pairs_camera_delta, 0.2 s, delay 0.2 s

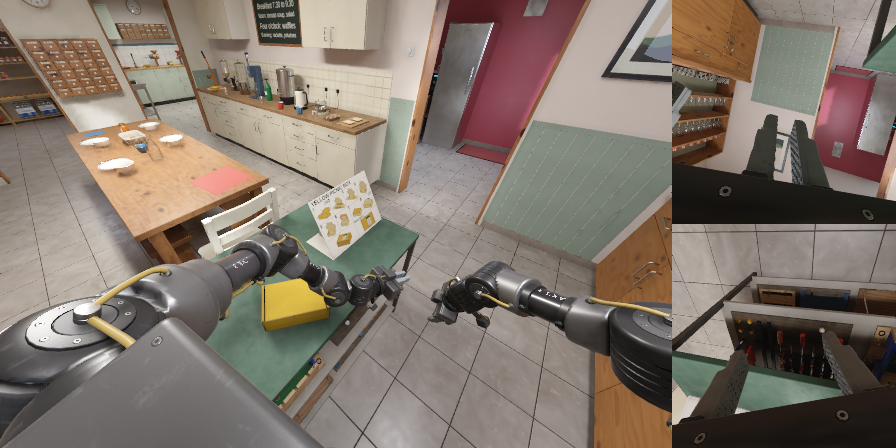R 325 272 751, -3 48 88, -48 76 -43, 70. L 243 188 821, 82 -7 57, -51 -55 66, 14. Base. Head 32 40. Camera 840, 0 -77 -64

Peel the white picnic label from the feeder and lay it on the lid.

R: position x=+1 y=+0 z=+0 | L: position x=-43 y=-9 z=+17 rotation rx=+1.0 ry=-6.2 rz=+2.8 grip=+22 | base forward=+0 left=+0 turn_left=+0.0 | head pan=-0.2 tilt=+0.1
